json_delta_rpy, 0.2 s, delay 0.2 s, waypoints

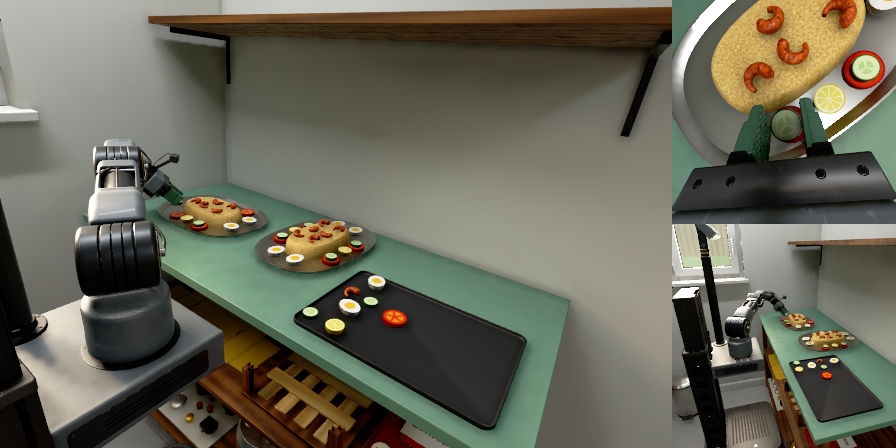R 476 492 74, 60 -38 -71, -54 -84 1, 34. Base. Camera -196 -584 495, 78 51 -38, 57 -82 8

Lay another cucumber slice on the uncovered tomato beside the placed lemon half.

{"arm": {"position": {"x": -1.6, "y": -1.1, "z": -6.0}, "rotation": {"roll": 0.3, "pitch": -0.1, "yaw": -0.2}, "grip": 0.34}}
